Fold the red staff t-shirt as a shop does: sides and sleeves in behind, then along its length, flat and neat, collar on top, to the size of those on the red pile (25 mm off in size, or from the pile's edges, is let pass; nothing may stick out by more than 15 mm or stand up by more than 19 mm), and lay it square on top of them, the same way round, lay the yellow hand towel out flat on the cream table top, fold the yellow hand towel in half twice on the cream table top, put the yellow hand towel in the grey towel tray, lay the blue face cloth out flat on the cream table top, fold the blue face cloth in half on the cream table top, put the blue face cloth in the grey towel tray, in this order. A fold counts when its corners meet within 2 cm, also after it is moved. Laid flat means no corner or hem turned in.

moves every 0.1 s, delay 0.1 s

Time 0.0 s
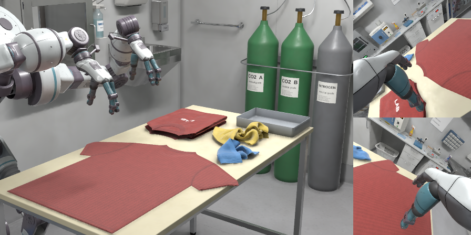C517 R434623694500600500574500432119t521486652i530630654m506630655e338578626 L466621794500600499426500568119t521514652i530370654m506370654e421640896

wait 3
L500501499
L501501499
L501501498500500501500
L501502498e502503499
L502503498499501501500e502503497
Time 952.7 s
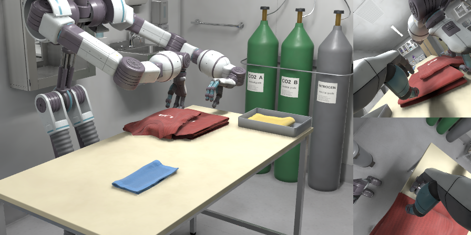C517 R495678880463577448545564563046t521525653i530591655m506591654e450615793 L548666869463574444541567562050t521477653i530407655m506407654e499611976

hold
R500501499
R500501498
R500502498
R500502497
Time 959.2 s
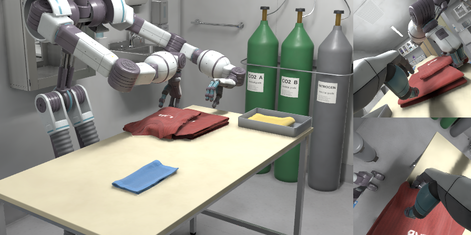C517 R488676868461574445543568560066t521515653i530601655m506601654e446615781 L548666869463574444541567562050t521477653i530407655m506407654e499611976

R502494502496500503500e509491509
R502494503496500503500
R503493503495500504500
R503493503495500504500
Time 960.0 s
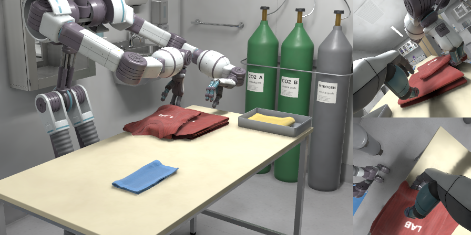C517 R490670869454561435536579549066t521515653i530601655m506601654e453609791 L548666869463574444541567562050t521477653i530407655m506407654e499611976

R503495503496500503500
R502497502497500502500
R501498501498500501500
hold
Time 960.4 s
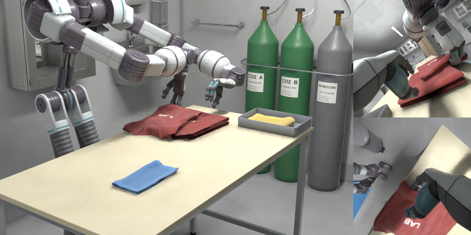C517 R490668870451556433533583545066t521515653i530601655m506601654e456607796 L548666869463574444541567562050t521477653i530407655m506407654e499611976

hold
R500500500
hold
Rt500504500i500498500m500498500
R501501501t500507500i500495500m500495500
R501502501
R501503501t500505500i500495500m500495500
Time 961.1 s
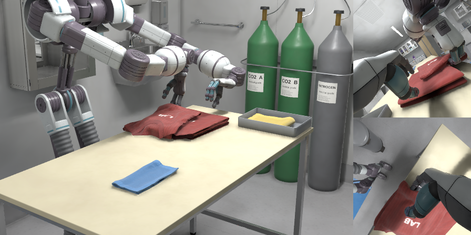C517 R491668871451555432533583545060t521518653i530599655m506599654e456607797 L548666869463574444541567562050t521477653i530407655m506407654e499611976

R501503501t500503500i500494500m500495500
R501502502t500503500i500494500m500495500
R501502502t500503500i500494500m500495500
R501503501t500504500i500494500m500495500
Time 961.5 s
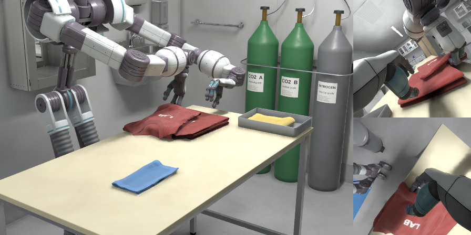C517 R491669871451555432533583545048t521523653i530591655m506593654e456607798 L548666869463574444541567562050t521477653i530407655m506407654e499611976

R500503501t500504500i500494500m500495500
R500503502t500504500i500494500m500495500
R501503502t500504500i500493500m500495500
R501502501t500504500i500493500m500495500
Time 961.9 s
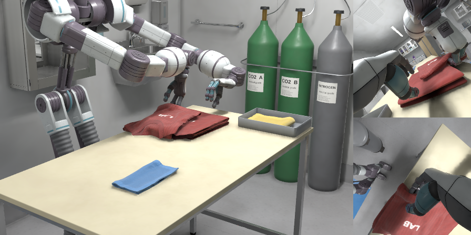C517 R491670872451555432533583545037t521528653i530584655m506586654e456608799 L548666869463574444541567562050t521477653i530407655m506407654e499611976

R501502501t500504500i500493500m500495500
R501503501t500505500i500493499m500495500
R501503502t500505500i500493499m500495500
R501502502t500505500i500494500m500495500
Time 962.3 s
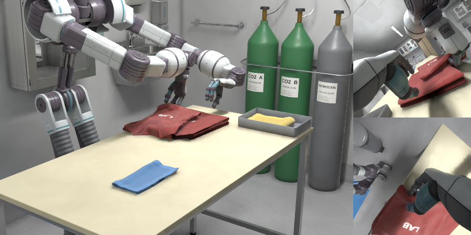C517 R492671872451555432533583545025t522532653i530575655m506580655e456608800 L548666869463574444541567562050t521477653i530407655m506407654e499611976

R501502502t500505500i500496500m500495500
Rt500505500i500495500m500495500
R500501500t500505500i500494500m500495500
Rt500505500i500494500m500495500
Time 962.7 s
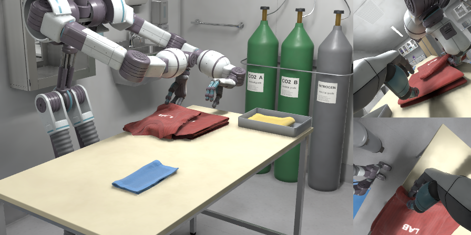C517 R492672873451555432532583545013t522538653i530569655m506574655e456608801 L548666869463574444541567562050t521477653i530407655m506407654e499611976

Rt500506500i500494499m500494500
Rt500506500i500495499m500494500
Rt500507499m500494499
Rt500503499m500493499
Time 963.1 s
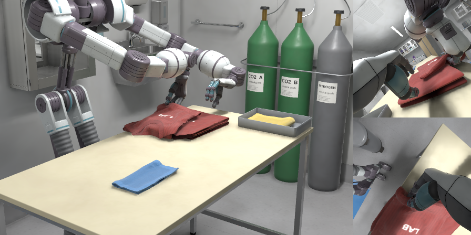C517 R492672873451555432533583545004t522542654i531564655m506568656e456609800 L548666869463574444541567562050t521477653i530407655m506407654e499611976

Rt500507498i499495498m500497498
Rt501514497i499491497m500496498
Rt501520494i499488495m500495497
Rt502521493i499486494m501494497
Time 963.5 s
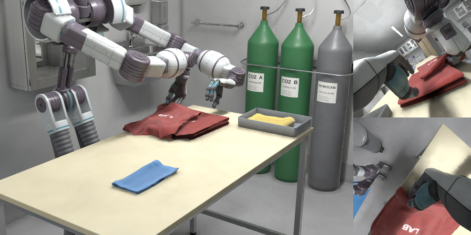C517 R492672873451555432533583545001t522543654i530564655m506566655e456609800 L548666869463574444541567562050t521477653i530407655m506407654e499611976

Rt502521493i498485494m501493497
hold
hold
Rt502521493
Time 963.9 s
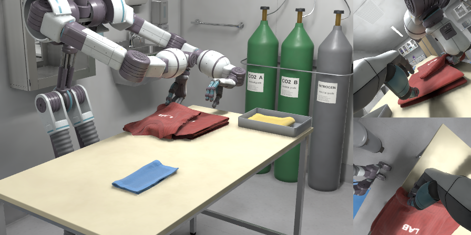C517 R492672873451555432533583545000t521544654i529564655m506565655e456609800 L548666869463574444541567562050t521477653i530407655m506407654e499611976

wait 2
R500499500 L499500499t500503500i500497500m500497500
R501497499 L498500498t500505500i500495500m500495500
R501494499501499499500 L496500498
R501492499502499499500 L494500497500500501500
R501491498502500499500 L492500496
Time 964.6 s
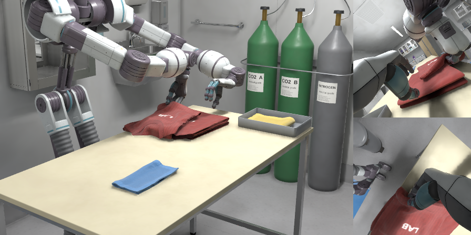C517 R493671873452556433533583545000t521544654i528564655m506565655e456608800 L547666868463574444541567562058t521481653i530403655m506403654e499611976

R502489498502500499500 L491501495
R503488498502500499500 L491501495499500501500
R503488498502500499500 L490500494
R502489498502500498500 L489501494
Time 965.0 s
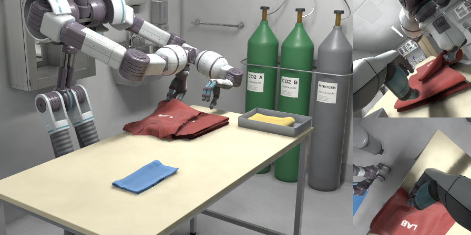C517 R493666872453559434534581548000t521544654i528564655m506565655e456607797 L544666866462574444540568562059t521482653i530402655m506402654e497612977

R502489497 L489501494499500500500
R502490497502500499500 L489501494e494508501
R502490498502500499500e501493493 L489501495499500501500e493510501
R502489498502500498500e503489491 L490501496e495507501
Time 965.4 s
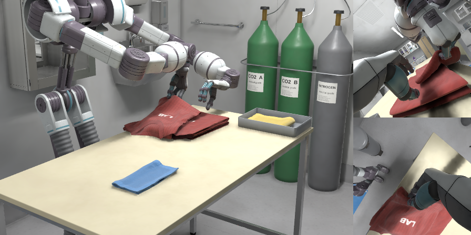C517 R494662871455562436536578551000t521544654i528564655m506565655e456605794 L539667863462573443540569561059t521482653i530402655m506402654e496613978

R502488497502500498500e503486490 L492501496
R502488496502500499500e503485489 L492501496499500501500
R502489496503500499500e502485489 L491501497
R502490496503500499500 L491502498
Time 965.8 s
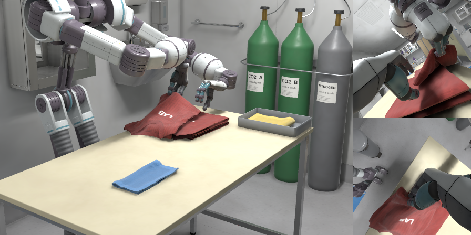C517 R495657870456565438538576553000t521544654i528564655m506565655e457599790 L535667861461572442539570560059t521482653i530402655m506402654e494615979

R502489497502500498500 L492501498
R501491497 L492502498
R501492497501500499500 L493501498499500500500
R501495498 L495501499
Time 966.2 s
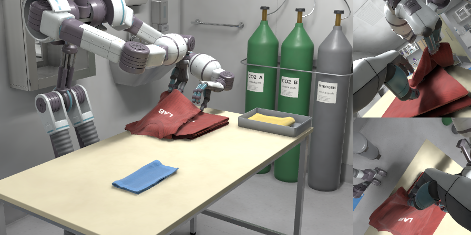C517 R496653868458568440539573556000t521544654i528564655m506565655e457596786 L531668860461571442539570560059t521482653i530402655m506402654e492616980

R501497499501500500500 L497501499
L499500500
hold
hold
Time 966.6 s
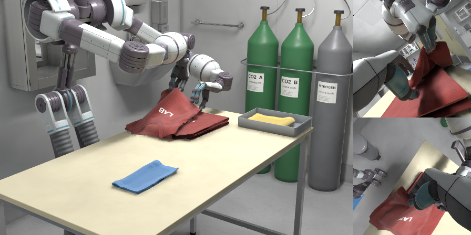C517 R497651868458569441540572557000t521544654i528564655m506565655e457596785 L530668860461571441539570559059t521482653i530402655m506402654e492616981

hold
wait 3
L500500499500500502500t500496500i500503500m500502500
L500499499501499504500i500501500m500500501
L501499499502499506500t501492500i500504500m500502500e498505498
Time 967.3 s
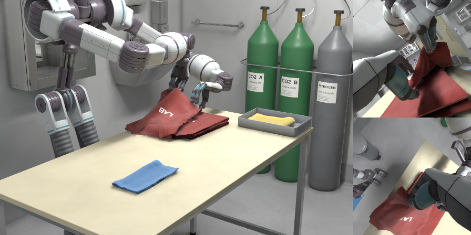C517 R497651868458569441540572557000t521544654i528564655m506565655e457596785 L530668860459570441537571560055t521479653i530404655m506403654e492616980

L501498499502498508500t500499500i500502500m500502500e494511496
L501498499503497510500t500497500i500503500e491515496
L501497499504496511500t500502500i500501500m500502500e491515496
L501498499504496513500e491516495
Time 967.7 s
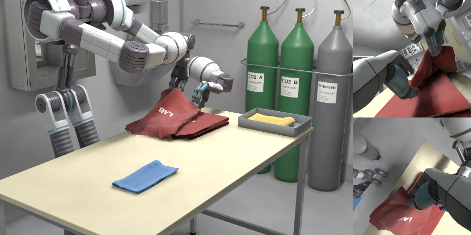C517 R497651868458569441540572557000t521544654i528564655m506565655e457596785 L530667860453567443526573564050t522476653i530406655m506405654e490620979

L501497498504496514500i500499500e491516494
L502497498505496514500t500501500e491515494
L502497499505496514500e491514495
L501497499504496513500
